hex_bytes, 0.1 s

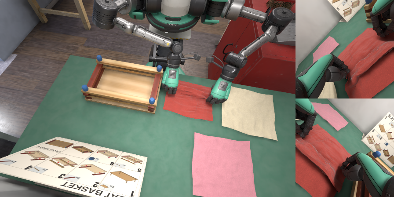R 131 689 425, 0 100 2, -14 2 -99, 0, tips 16 52 121, 24 58 126, 5 43 119, -10 41 61, -21 39 55. L 322 691 371, 0 100 1, 43 -1 90, 0, tips 15 -52 122, 24 -52 126, 5 -41 120, -10 -40 63, -21 -39 57. Base. Camera 1511, 1 88 48, 100 -1 0

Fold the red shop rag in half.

800800800800800800E0E80080080080080080080080080080280280D800800800800800800800800800E448008008008048277F28008008008008008007FC80280C800800800
